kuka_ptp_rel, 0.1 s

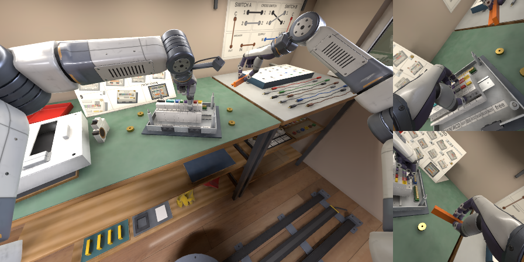R joints 103 44 -77 69 105 -64 -17, 691 -223 144, 18 16 -97, 71 66 25, 6, tips 15 37 123, 24 57 126, 7 59 125, -10 43 56, -22 42 51. L joints 115 20 -97 92 79 -75 68, 594 1 78, 2 -1 -100, -99 11 -2, 24, tips 14 -20 124, 14 -73 125, 6 -45 63, -10 -43 56, -22 -41 51. Torso joints 467. Base. Head -2 41. Camera 132 -3 337, 75 -3 -66, -4 -100 0

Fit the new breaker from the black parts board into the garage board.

R: PTP_REL {A1 -0.02, A2 -0.02, A3 0.01, A4 -0.10, A5 0.04, A6 -0.02, A7 -0.08}
R: GRIP(0.0)
L: PTP_REL {A1 -0.14, A2 -0.03, A3 -0.07, A4 0.04, A5 -0.16, A6 0.08, A7 0.12}
L: GRIP(9.3)
L: SET_index({index_x -0.3, index_y 1.0, index_z -1.1})
